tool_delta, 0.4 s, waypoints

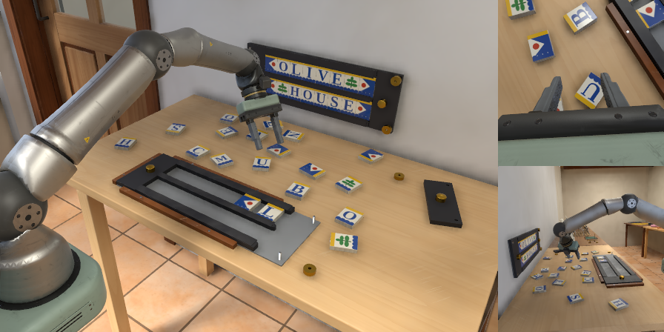R 55 581 1044, 29 81 -52, -87 -1 -50, 56. Base. Camera 1512, 0 53 85, 100 0 0

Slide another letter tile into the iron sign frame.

R421438443544508445500
